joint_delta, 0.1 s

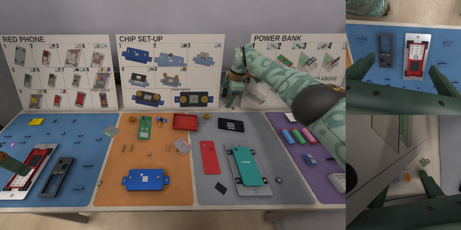R joints 90 18 -78 35 -133 104 73, 671 -251 10, 0 4 -100, -100 0 0, 64. L joints 139 102 -116 136 141 -130 74, 306 410 120, -1 0 -100, 17 99 -1, 110. Torso joints 267. Base. Head 0 48. Camera 175 1 448, 67 0 -74, 0 -100 0

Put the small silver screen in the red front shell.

R499502500505500500502497 B500500500
